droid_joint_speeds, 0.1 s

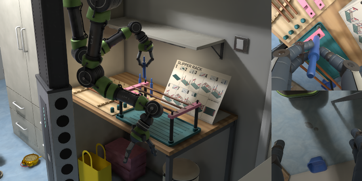R joints 53 -20 97 -31 -102 -52, 152 -407 79, 0 0 -100, 100 0 0, 126, tips 0 -75 146, 12 74 147, -12 74 147. L joints -3 -2 117 16 -81 155, 488 172 295, -2 2 -100, 86 -50 -3, 8, tips 0 11 145, 12 -14 147, -12 -13 146. Torso joints 839. Base. Camera -502 -1652 1007, 42 82 -39, 89 -45 0

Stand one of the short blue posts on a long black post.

[0.01, 0.00, 0.01, 0.00, 0.00, 0.00, 0.00, 0.000, 0.000, 0.000, 0.000, 0.000, 0.000, 0.000, 0.000, 0.000, -0.01, -0.03, -0.14, 0.00, 0.17, -0.04, 1.00, 0.000, 0.000, 0.000, 0.000, 0.000, 0.000, 0.000, 0.000, 0.000, 0.000, 0.000, 0.000, 0.00]
